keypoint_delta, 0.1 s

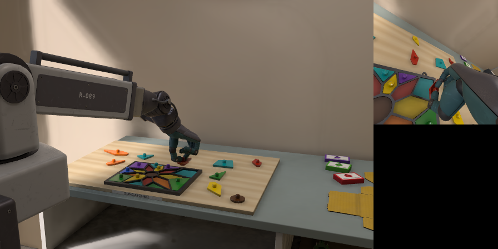R -11 425 1220, 1 100 -1, 76 0 65, 0, tips 18 35 104, 19 58 103, 7 34 76, -8 29 69, -17 31 61. Base. Camera 489, 0 24 97, 100 0 0

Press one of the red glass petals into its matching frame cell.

R466502517500501496497501511t500501499i501496498m500500500r500500499l501501501 B500500500
